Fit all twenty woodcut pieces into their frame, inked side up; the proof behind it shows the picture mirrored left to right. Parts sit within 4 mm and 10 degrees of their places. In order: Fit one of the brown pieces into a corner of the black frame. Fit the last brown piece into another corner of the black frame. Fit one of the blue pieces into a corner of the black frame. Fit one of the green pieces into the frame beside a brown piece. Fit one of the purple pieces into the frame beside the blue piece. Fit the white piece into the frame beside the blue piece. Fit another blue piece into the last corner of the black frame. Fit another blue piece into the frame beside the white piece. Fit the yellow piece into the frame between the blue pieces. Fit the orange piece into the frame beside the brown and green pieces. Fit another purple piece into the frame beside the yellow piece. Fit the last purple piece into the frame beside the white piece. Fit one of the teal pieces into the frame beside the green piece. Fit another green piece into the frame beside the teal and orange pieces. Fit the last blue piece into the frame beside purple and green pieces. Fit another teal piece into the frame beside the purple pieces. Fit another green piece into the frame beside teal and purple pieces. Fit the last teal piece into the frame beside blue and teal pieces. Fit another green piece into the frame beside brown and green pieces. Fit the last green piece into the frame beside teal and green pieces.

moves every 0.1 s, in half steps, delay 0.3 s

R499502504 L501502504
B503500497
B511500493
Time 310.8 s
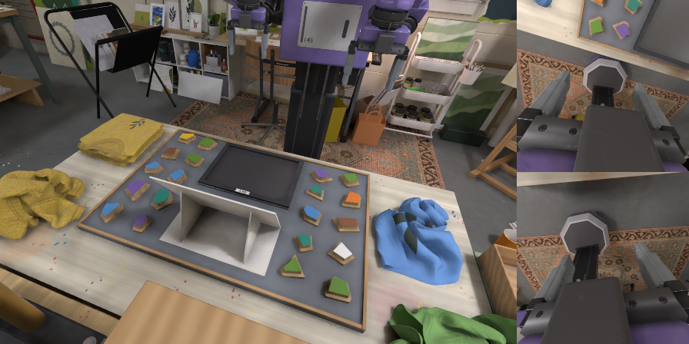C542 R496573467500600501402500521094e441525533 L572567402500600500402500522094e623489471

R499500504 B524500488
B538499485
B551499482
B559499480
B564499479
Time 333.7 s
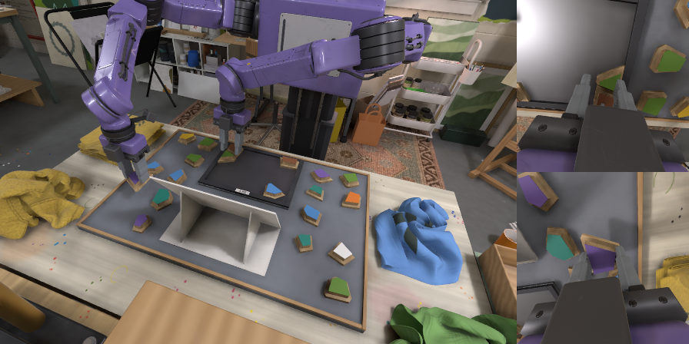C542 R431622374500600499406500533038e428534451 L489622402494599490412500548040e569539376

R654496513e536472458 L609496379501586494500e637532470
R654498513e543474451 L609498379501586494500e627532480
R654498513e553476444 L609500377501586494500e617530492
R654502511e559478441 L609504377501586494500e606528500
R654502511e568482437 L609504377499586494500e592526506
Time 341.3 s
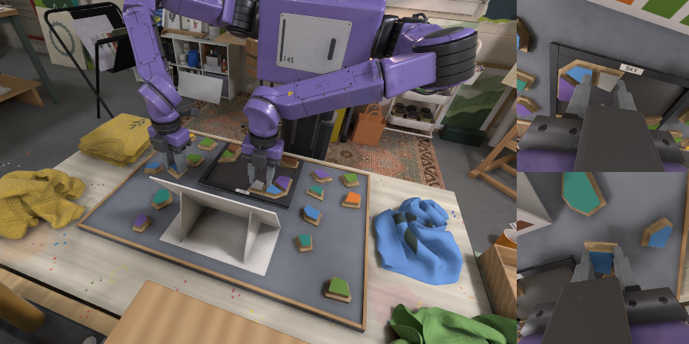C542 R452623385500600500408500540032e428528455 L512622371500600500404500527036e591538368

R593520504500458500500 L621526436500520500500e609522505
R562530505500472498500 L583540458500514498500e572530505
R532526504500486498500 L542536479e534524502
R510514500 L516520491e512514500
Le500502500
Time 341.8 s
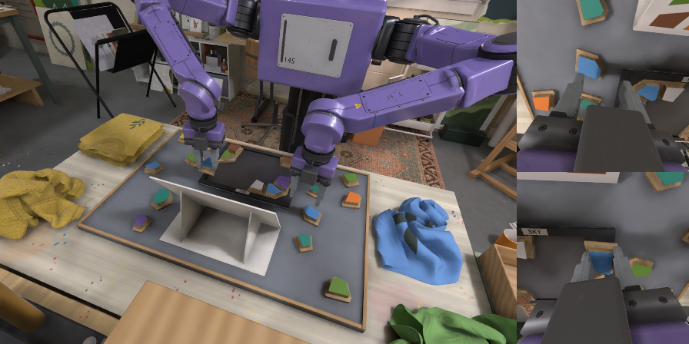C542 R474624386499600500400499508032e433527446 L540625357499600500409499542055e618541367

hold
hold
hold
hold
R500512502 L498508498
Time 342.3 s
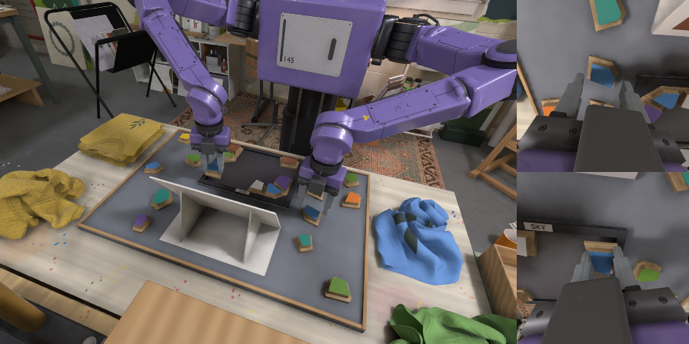C542 R475626386500600500400500505032e434528445 L542627356500600500410500544055e619542367

R502522502500498500500 L498516498
R502528502 L500522500
R500524500 L500522500
R500518500 L500522500
R498514500 L500522500
R496508499 L500518502
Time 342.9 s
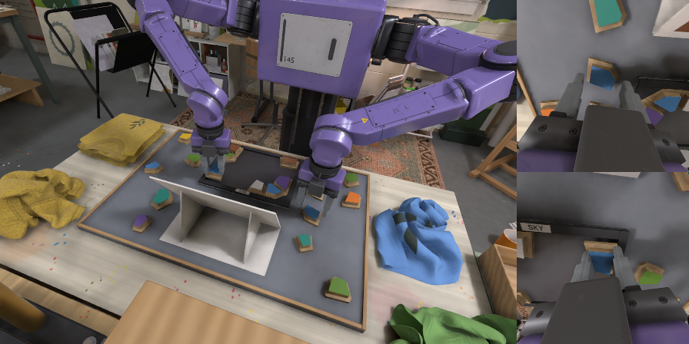C542 R475629386500600500400500504032e434530444 L542630355500600500410500543055e619543367

R494506499 L500512500
L500506500
R498502500500500500503 L500502500500500502483
hold
hold
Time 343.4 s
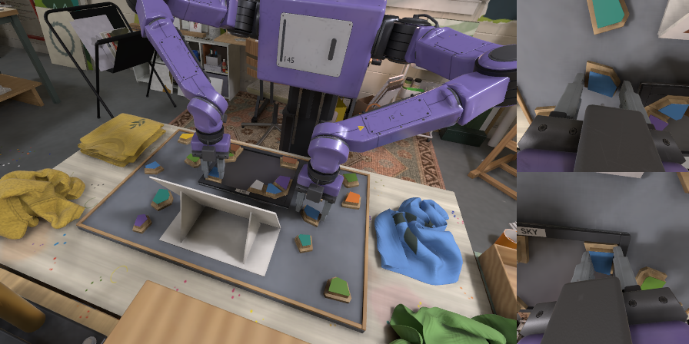C542 R475632386500600500400500504032e434531443 L542634355500600500410500543055e618545367

hold
R500496500 L500496500
R500478500 L500478500
R500458502500502500500e493484517 L500458502500502500500e508482503
R492448513500506500500 L488440508498512500500e502478502
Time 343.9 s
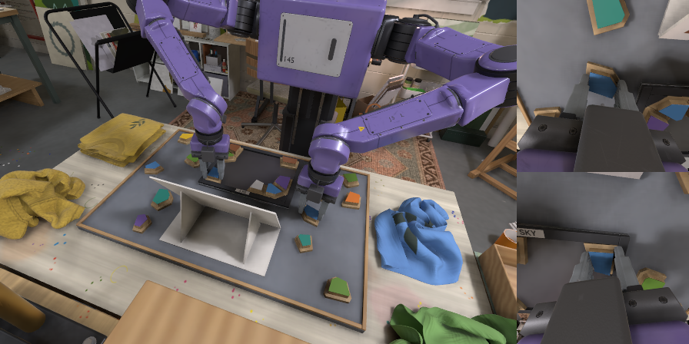C542 R475632386500600500400500504035e434531443 L542634355500600500410500543040e618545367

R482450533500514500500 L473436517500528500500
R458464566500528500500 L441452534500556498500
R439478595500540500516 L414470548500580498500e428500491
R425490615500548500500 L396488561500598500500e406514491
R421496622500550500500 L389494564500604500500e405526495
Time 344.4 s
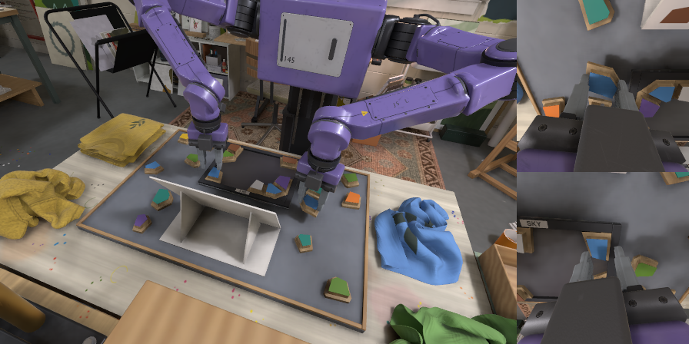C542 R472623391500600500401500512035e430526451 L538623358499600500417500556040e617541367

R423498624502552500500 L389498564500604500500e402530501
R428502621502550500500e468578679 L393502562500600502500e403530509
R439504601502542500500e483600664 L412504551500584502500e416526514
R453506579502534500500e500622640 L432504541500566502500e435522513
R465506561502526500500e520656617 L446504531500552502500e449520511
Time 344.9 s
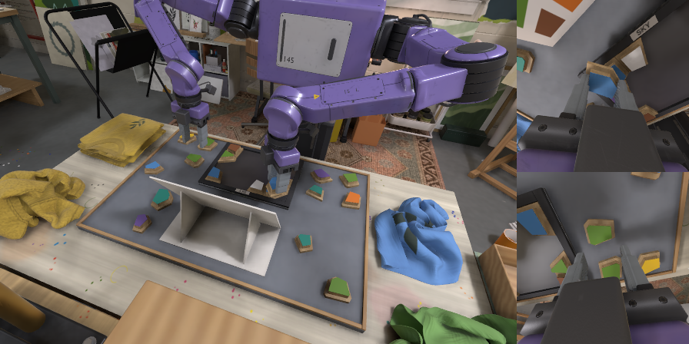C542 R455621416500600499412500547051e420531484 L514621371500600500479500598040e596545366

R471508552502522500500e539672602 L455506526500546500500e455520512
R473520548502520500500e548642584 L457514523500542500500
R469536547502520502500 L461524524500538500500
R478536535 L473524515500526502500
R486522520
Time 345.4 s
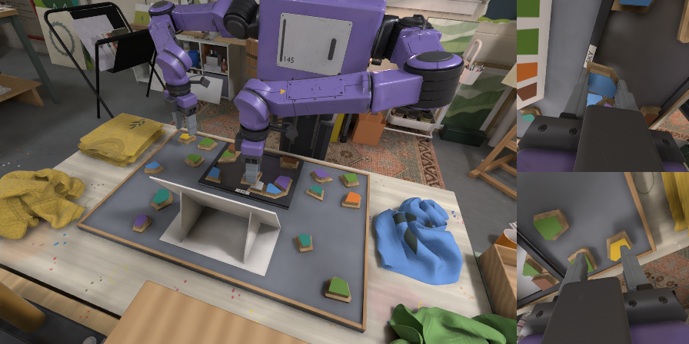C542 R447623430501600499423501564051e425564512 L501623378500600500522500598040e583550369

hold
hold
L502500500
R500502500
R500508502502502500500 L500510502
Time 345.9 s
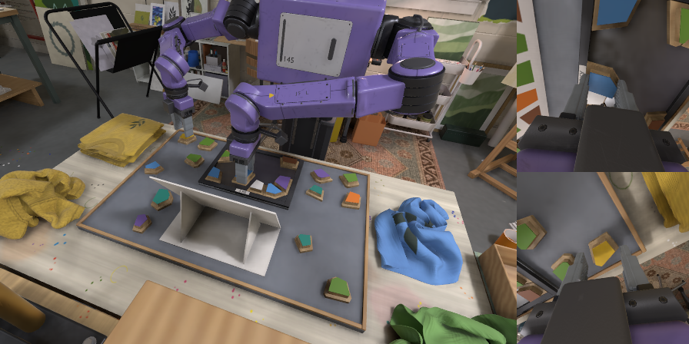C542 R444627434500600500427500569051e429571517 L498626380499600500533500595040e580553370

R500514502502506500500 L500520502
R500520502 L502528502
R500522500 L502526500
R500524500 L500520500
R500522500 L500514498
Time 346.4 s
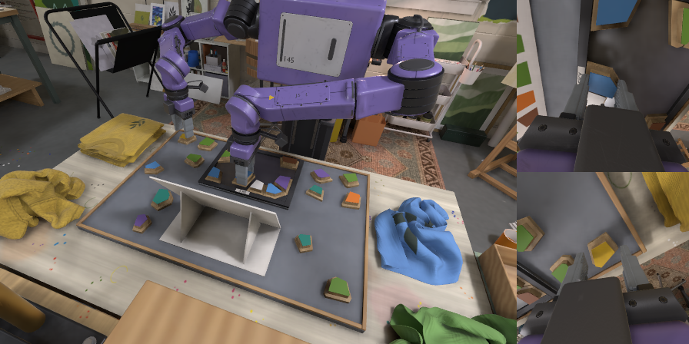C542 R444629435500600501429499570051e429570517 L498629380499600500533500595040e579554370

R500518500 L500510498
R502512500 L503506496
R502506500 L503504496
R500504500500500500483 L503504496500500498503
R500502500
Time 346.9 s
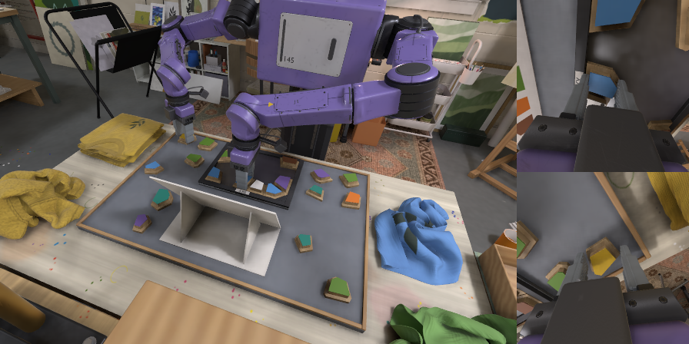C542 R444634435500600501429499570051e429570516 L498632380499600500533500595040e579555371

hold
hold
R500498500 L500500498
R500482500e502502502 L500484498e504498499
R500462498e500498502 L500464498e507486497
R508444489500492500500e488480488 L513448498e520474491
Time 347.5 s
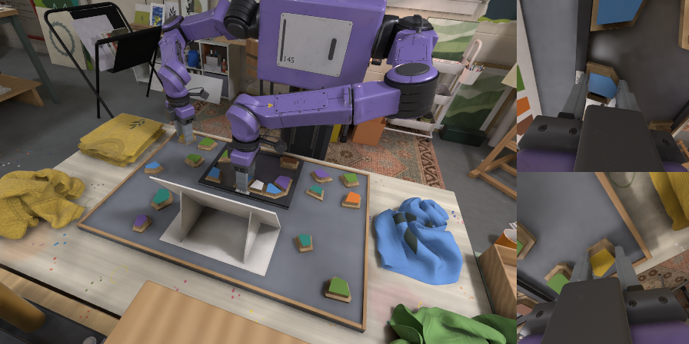C542 R444634435500600501429499570036e429570516 L498632380500600500533500595043e579555371

R520436479500482500500e473456471 L531446497500498500500e535468486
R533450463500470500500 L552462493500496500500e552472481
R539470454502462500500 L567478490500494500500
R542486448502456500500e457320385 L575492487500494500500
R542492445500454500500e480324373 L582494486500494500512
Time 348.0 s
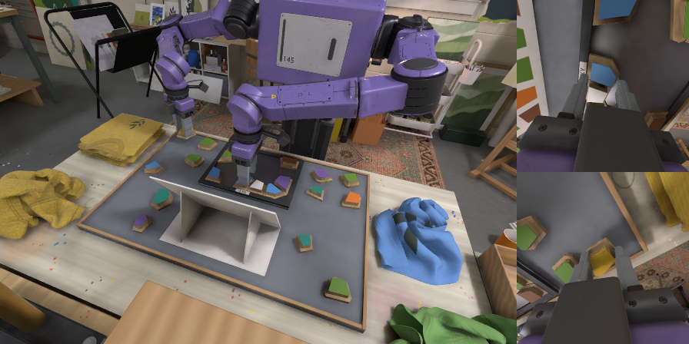C542 R445625433500600500425500566036e425564512 L501624379500600500532500595043e584551369

R557496429500442500500e500356354 L602496484500494500500e600492485
R573496411498426498500e517396336 L627494482500492498500e625492494
R587498398498414498500e528432332 L646498477500490498500e644494503
R593500390498410498500e536464342 L653500474500490498500e651496517
R593502390498410498500e544486353 L655502475500490498500e655500534
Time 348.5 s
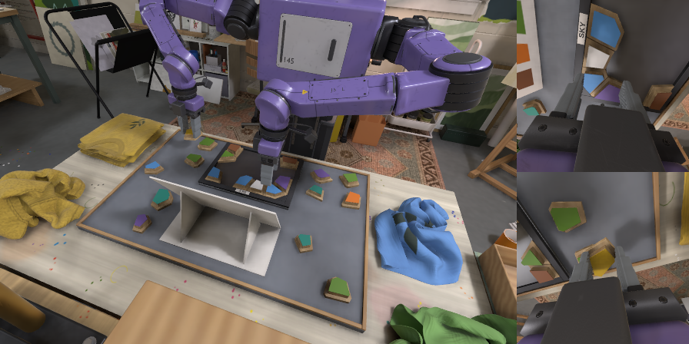C542 R455622420498600501407498536036e421530483 L519622377499600500528500596055e604548366

R590504392498410498500e550502365 L652504478500490498500e654504548
R590506396498412498500e552514379 L650506480500488498500e647506563
R587508400498414498500e554526390 L644510481500490498500e637508573
R569518419498432498500 L617522482500492498500e605512563
R549526442498450498500 L584536486500494498500e568516551
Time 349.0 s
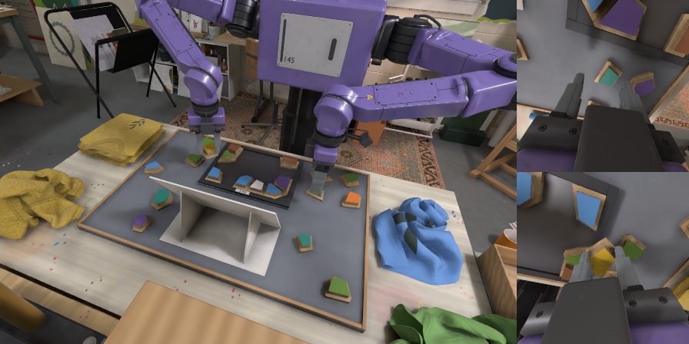C542 R474622397498600501405499470036e431525451 L552622371499600500520501598055e638548373

R524524468498474498500 L544534494
hold
R499506496498496500500
L500500500
R502500500
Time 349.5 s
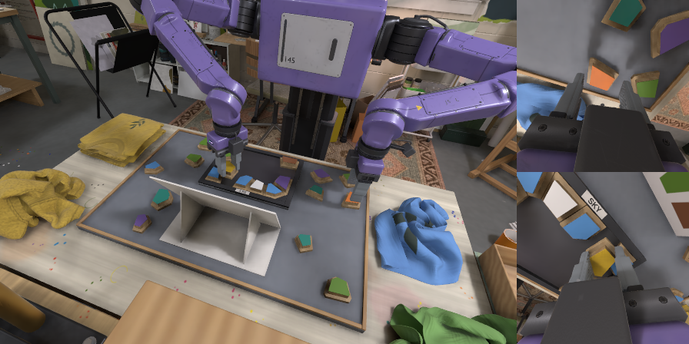C542 R487626383499600501424500434036e438531438 L572627369500600500515500599055e652551383

hold
hold
R498510498500502500500 L500506500
R496520497 L502514500
R496526497 L502520500
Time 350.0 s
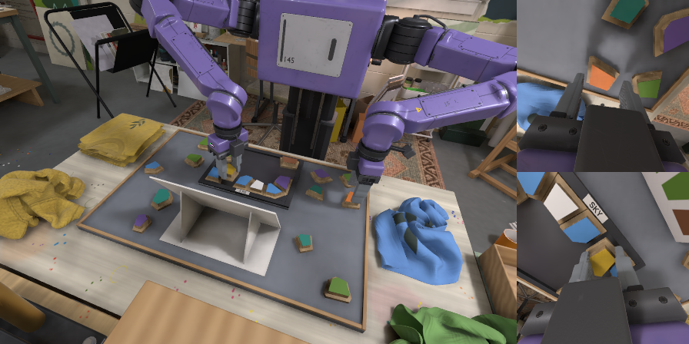C542 R487626383499600500425499434036e438531438 L573628369500600500515500599055e652551383

R498524498 L502522498
R500518500 L500522500
R498514500498500500500 L500522500
R498508500 L500518502
L500512500
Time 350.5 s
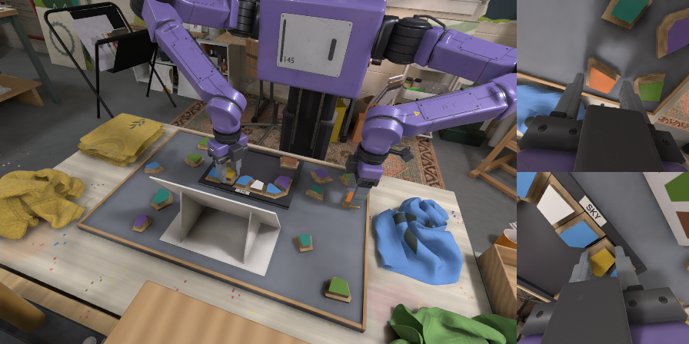C542 R486630383499600500425499434036e438533437 L573631369500600500515500599055e652552383

R500504498
R500504498500500500503 L500502500500500500483
hold
hold
L500500500500500500497
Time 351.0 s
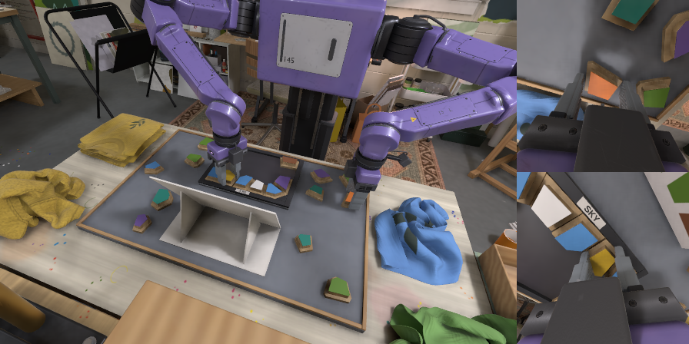C542 R486632382499600499425499434037e438534437 L573634368500600500515500599055e651552382

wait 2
R500496500 L500496500
R500478500 L500478500
R498458502 L497458504
R485446505500496500500e485478526 L486440510
R466450510500492500500e475482538 L466438522500498500500
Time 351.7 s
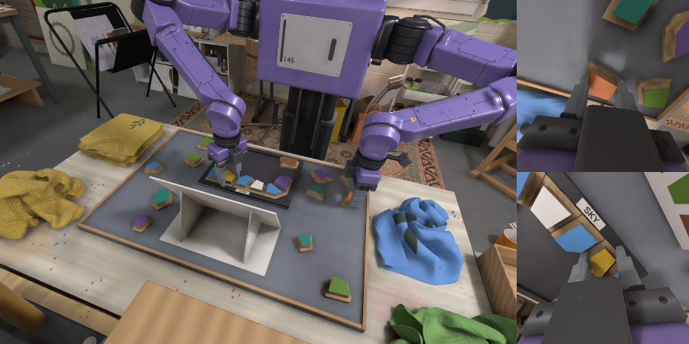C542 R486631382499600499425499434039e438533437 L573633368500600500515500599040e651552382

R430464514502484500500e458498555 L430452542502496500500e448484462
R396480514500478500511e449510570 L398472561e409488441
R375492508502472500500e449520572 L375488573502494500500e376490431
R366496499500470500500e458524564 L368494578500494500500e359488434
R370496479502470500500e473524540 L368496580500494502500e351488449
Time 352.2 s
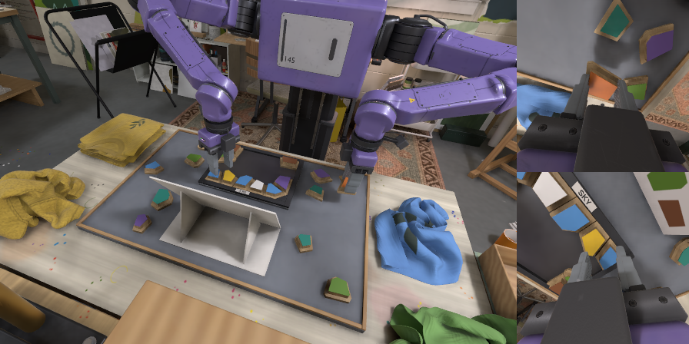C542 R476622384499600499430499428048e432531446 L563622375500600500513500599040e644548377

R379496458500470500500e487524516 L370498581500494502500e344490462
R394498432500470500500e503526480 L370500581500494502500e341494478
R408502411500470500500e519528453 L370500579500494502500e341498494
R425504393500470502500e536532425 L368502578502494502500e342502509
R444506380500470502500e553538408 L370504579502494502500e350506522
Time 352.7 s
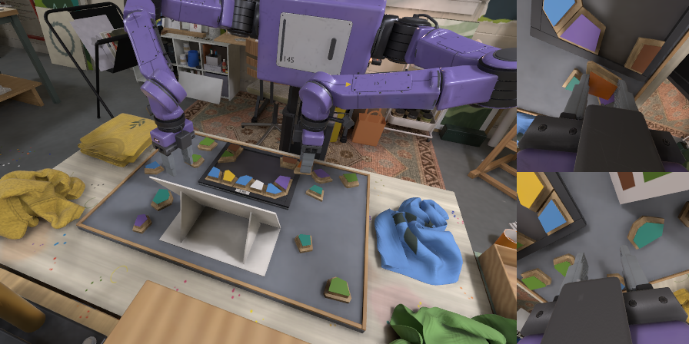C542 R449621379500600500448500415050e426536454 L535621392501600500509500600040e611546366

R464504374500472502500e571544397 L372506579502494502500e356510535
R479506376500472502500e586554393 L379508574500494502500e370514544
R493522401498478502500 L404518558500494502500
R500536431498484502500 L432526541
R502532464 L464522520
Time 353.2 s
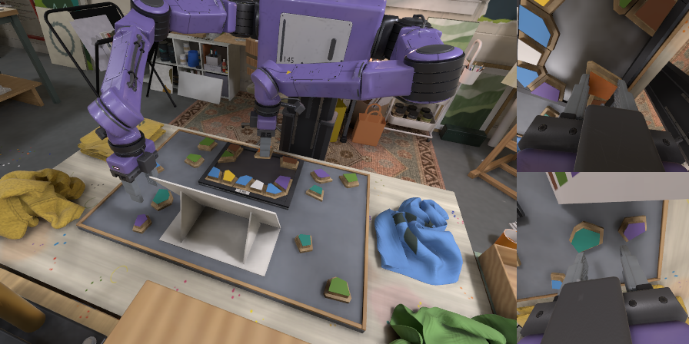C542 R436622354500600501468501405050e438545434 L507622408501600500504500600040e578547371

R503516482
hold
hold
hold
R502508498 L500510500
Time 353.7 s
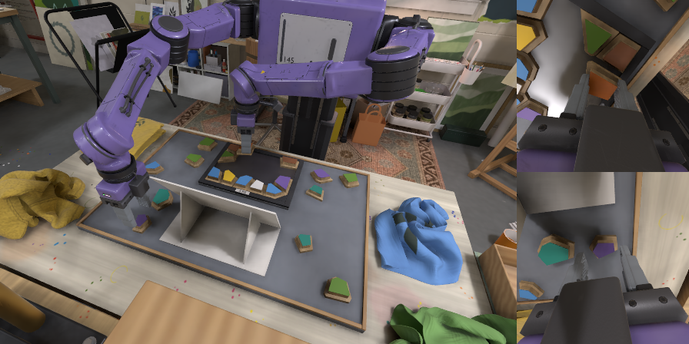C542 R436627345500600500475500403050e448552426 L498626414500600500502500600040e569549375

R502516498 L502520502
R502524500 L502528502
R500524500 L502526500e498520502
R500524500 L500520500
R500522500 L500514502
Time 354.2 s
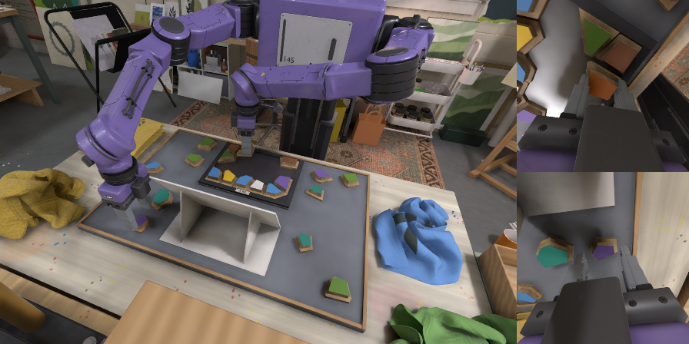C542 R436629345500600500474500403050e449553425 L498629414500600500503500600040e569550375

R500518500 L497506504
R502512500498500498500 L497504504
L497504504
R500502500500500500483 L500504502500500500510
R500500500500500500500 L500502502500500500503
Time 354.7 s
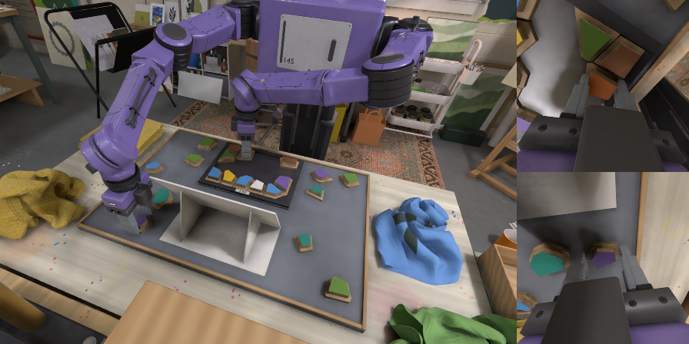C542 R436634345500600500474500403050e450556425 L498632414500600500503500600040e568553376

hold
hold
R500496500 L500496500
R500478500 L500478500
R499458504 L502458498
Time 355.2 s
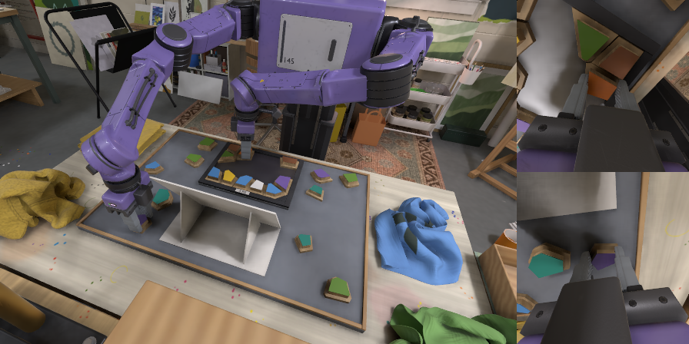C542 R436634345500600499474499403035e449556425 L498632415500600500502500600043e568553376

R502440521500496500500 L513446494500498500500
R504438545500490500500 L530450489500496500500e531470483
R513452586500480500500 L556464480500490500500e560478470
R523472620500472500500e404446609 L581478470500486500509e579482465
R543488646502466500500e409458626 L600490461500484500500e598482463
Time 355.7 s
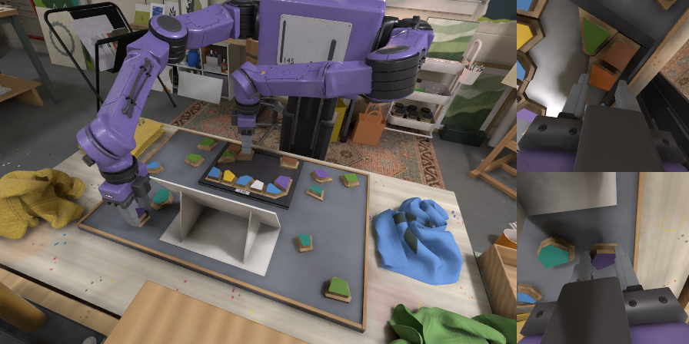C542 R436626348500600499476499403035e444549429 L499624414500600500502500600043e570547374

R564492654502464500500e425470625 L611494457500482500500e612480465
R592494646502462498500e447478604 L618498454500482498500e619484472
R617498630502460498500e466486577 L622498455500482498500e625488482
R642502602502460498500e488488532 L622502455500482498500e632492491
R657504575502460498500e506490489 L620504452500480498500e636496502
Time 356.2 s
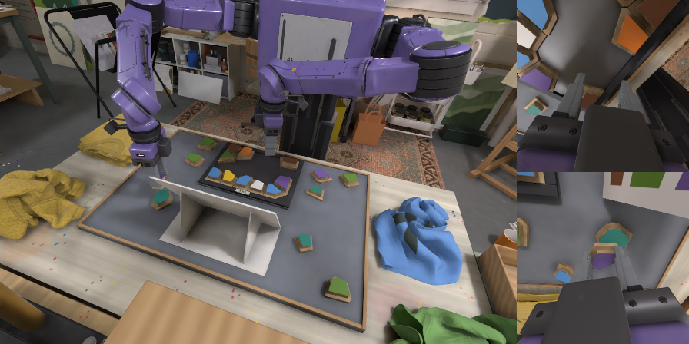C542 R446622376500600499500499400035e426540454 L520621406499600500490500599052e592544367

R667506546502460500500e526488446 L618508452500480498500e638500512
R669506522502460500500e543490416 L616508454500482498500e640504523
R643516505502466500500 L596520462500486498500
R606526498500476498500 L570534474500490498500
R559526498 L539536487500494498500
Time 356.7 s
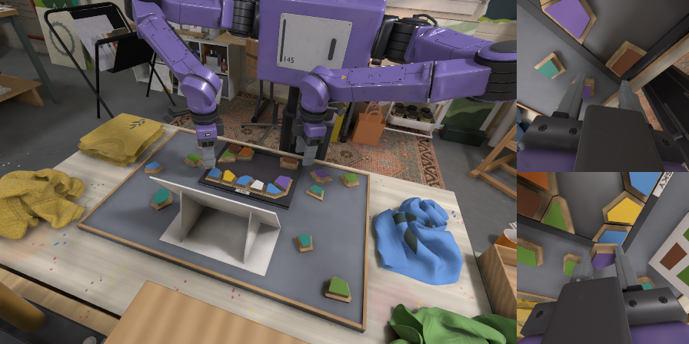C542 R479622392499600499529499404035e427537451 L545622396499600500476500597052e621543368

R525516498500494498500 L517524495
R504506499500498498500
hold
R500500500
hold
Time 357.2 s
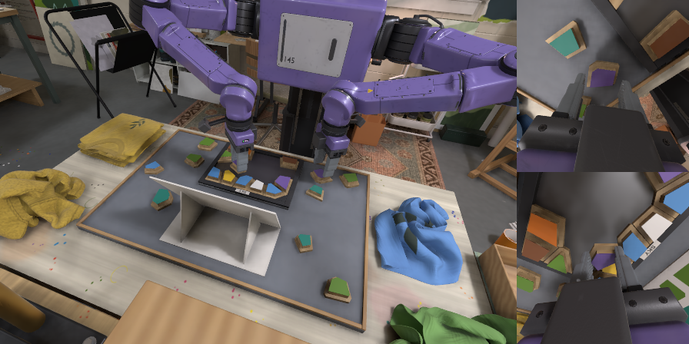C542 R493626391500600500540500408035e434538441 L555627392500600500472500596052e632546371

R500508500 L498504500
R500518502498500498500 L496512499
R500524502 L498518500
R500526502 L500522498
R500520500 L500522498
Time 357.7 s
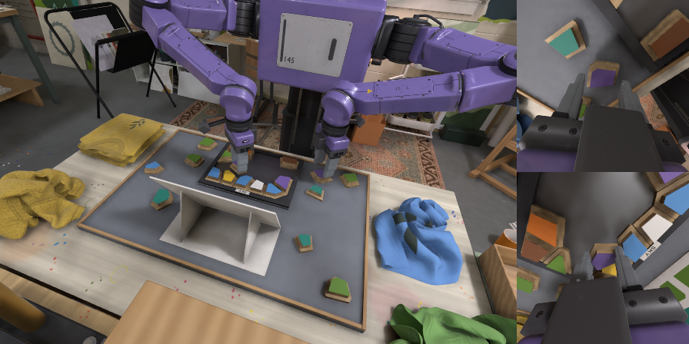C542 R493627391501600500540499408035e434539441 L555628392500600500472500596052e631546371

R500516498 L500524500
L500520502
R499506496 L500514500e500514498
L500506500
R500504498500500500503 L500502500500500500483
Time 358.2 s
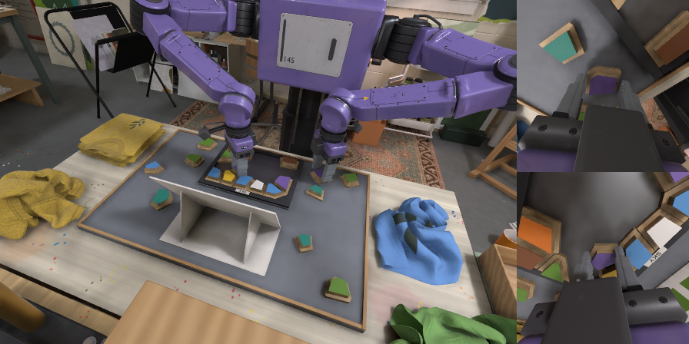C542 R493632391501600499540499408035e434541440 L555633392500600500472500596052e630548370

hold
hold
hold
R498498500
R500484500e500498502 L500486500
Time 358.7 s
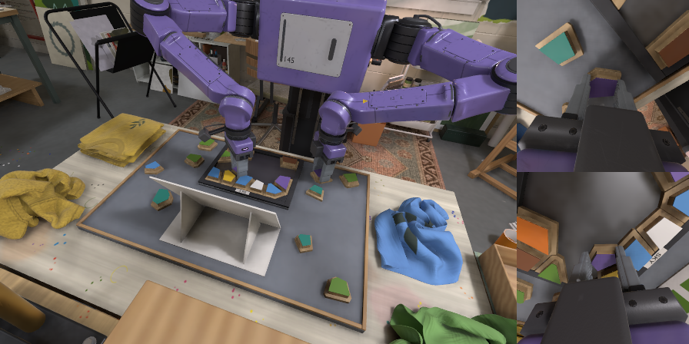C542 R493632391501600499540499408038e434541440 L555634392500600500472500596037e630550370

R498464500e494484511 L500464500500500500497
R487450502500504500500e491478519 L492444499500496500500
R468446507500508502500e480476535 L480436498500490500500
R430458508500516500500 L452446494498478500500
R387474504500524500530 L424466491500464500500
R357488491502530500500 L403482487500454500500e400480478
R346494475502532500500 L395492485500450500500e393488483
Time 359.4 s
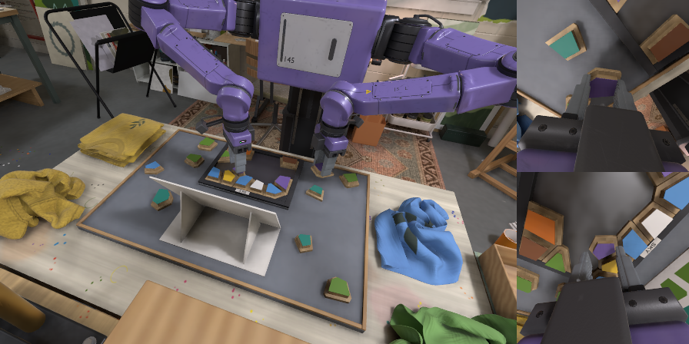C542 R490624391501600499537499407038e430537446 L553625392500600500468500595037e629544370

R355498448502534500500 L395498485500448500500e399490488
R367502424502534502500 L397502484500448502500e397494496
R386504400502534502500 L399504484500450502500e402498501
R402506387500532502500 L401508485500452502500e408502506
R429520396500526502500 L417516487500460502500e421508508
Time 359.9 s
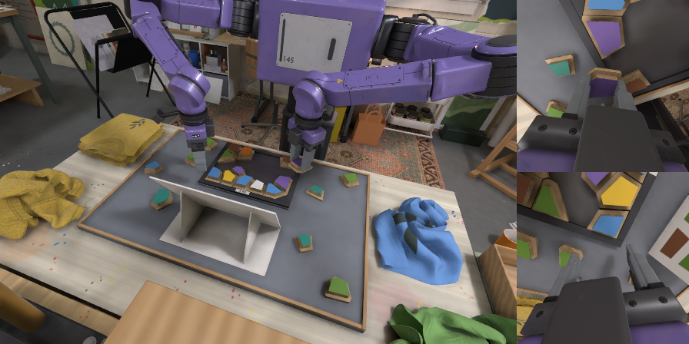C542 R460621386501600500515499401068e424539457 L532621389501600500438500578037e606540366

R455536421498520502500 L439526491500470502500e440518508
R480536452 L467526494500482502500
R494522477498506502500
hold
hold
